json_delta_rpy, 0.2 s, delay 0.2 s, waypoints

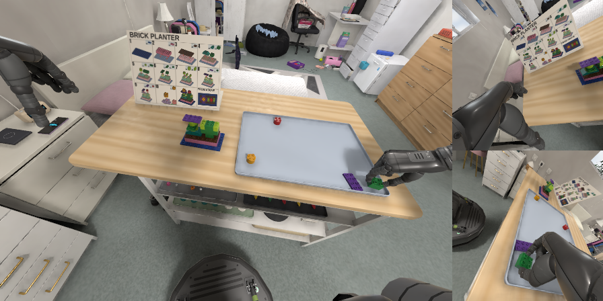R 291 -541 39, 0 0 -100, 55 83 0, 13, tips 16 28 124, 15 67 125, 7 45 63, -10 41 57, -21 40 52. L 496 258 263, 0 0 -100, -100 0 0, 96, tips 15 12 123, 21 -106 124, 4 -106 125, -13 -107 122, -28 -104 102. Base. Head -11 40. Camera 163 -18 448, 62 -15 -77, -20 -98 3

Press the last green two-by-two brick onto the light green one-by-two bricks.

{"right": {"position": {"x": 25.9, "y": 40.9, "z": 33.4}, "rotation": {"roll": 0.1, "pitch": 0.1, "yaw": -7.7}, "grip": 0.00, "thumb": {"thumb_x": 4.1, "thumb_y": 35.9, "thumb_z": -15.0}, "index": {"index_x": 5.8, "index_y": -35.1, "index_z": -16.6}, "middle": {"middle_x": 0.0, "middle_y": 0.3, "middle_z": -0.1}, "ring": {"ring_x": 0.0, "ring_y": 1.0, "ring_z": -1.0}, "little": {"little_x": 0.9, "little_y": -0.8, "little_z": 0.5}}, "left": {"position": {"x": 0.7, "y": 0.3, "z": -0.4}, "rotation": {"roll": 0.2, "pitch": 0.0, "yaw": 0.0}}, "base": {"forward": 0.0, "left": 0.2, "turn_left": 0.0}, "head": {"pan": 0.1, "tilt": 0.0}}
